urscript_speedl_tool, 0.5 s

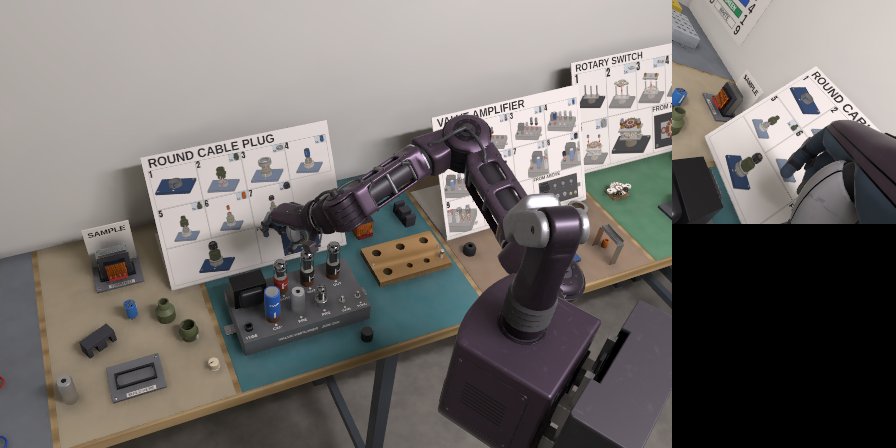R -81 965 956, -24 97 11, -80 -26 54, 28, tips 13 11 104, 12 68 105, 5 36 62, -9 34 56, -18 33 50. Base. Camera 1162, 3 69 72, 100 -4 0

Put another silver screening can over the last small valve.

speedl(in_tool([-0.011, 0.045, -0.026, -0.14, 0.00, 0.06]), a=5)
rq_move(166)
set_thumb([0.000, 0.000, 0.000])
set_index([0.000, 0.000, 0.000])
set_middle([0.000, 0.000, 0.000])
set_ring([0.000, 0.000, 0.000])
set_little([0.000, 0.000, 0.000])
set_base([0.000, 0.000, 0.000])
